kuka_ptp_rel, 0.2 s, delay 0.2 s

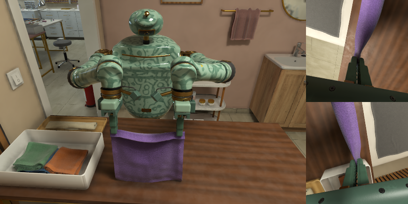R joints 101 9 -64 63 122 -136 10, 613 -69 248, 19 0 -98, 98 1 19, 4. L joints 110 24 -81 71 128 -122 -1, 613 158 248, 19 0 -98, -98 -1 -19, 4. Torso joints 295. Base. Camera 1153 99 686, -86 -5 -51, -6 100 0

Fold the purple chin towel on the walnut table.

R: PTP_REL {A1 0.30, A2 3.88, A3 -3.02, A4 9.82, A5 4.71, A6 0.95, A7 6.32}
R: GRIP(1.2)
L: PTP_REL {A1 0.42, A2 4.13, A3 -1.26, A4 9.70, A5 2.08, A6 1.01, A7 5.15}
L: GRIP(1.4)
